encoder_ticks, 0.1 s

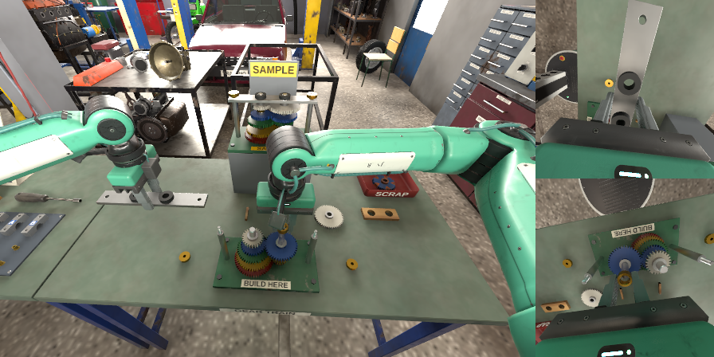R joints 91 28 -87 122 -88 93 -81, 429 -46 183, 1 0 -100, 7 100 0, 25. L joints 90 58 -82 118 94 -97 -34, 505 270 208, 0 0 -100, 100 -7 0, 39. Torso joints 660. Base. Camera 139 -1 606, 73 -3 -68, -3 -100 0
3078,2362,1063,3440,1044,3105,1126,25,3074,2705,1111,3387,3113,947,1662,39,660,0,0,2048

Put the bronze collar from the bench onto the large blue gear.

3071,2362,1058,3440,1035,3101,1125,0,3074,2705,1112,3387,3114,947,1662,30,660,0,0,2048
